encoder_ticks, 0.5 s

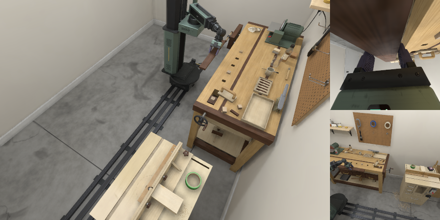R joints 34 25 22 -28 -72 -119, 419 -351 68, 0 -55 -84, 100 -1 0, 60. Torso joints 631. Base. Camera 781 -1803 1116, -31 50 -81, 85 52 -1
2438,25,22,1725,1225,690,60,631,0,0,2048

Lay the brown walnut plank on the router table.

2438,25,22,1725,1225,690,50,631,-1,-105,2048
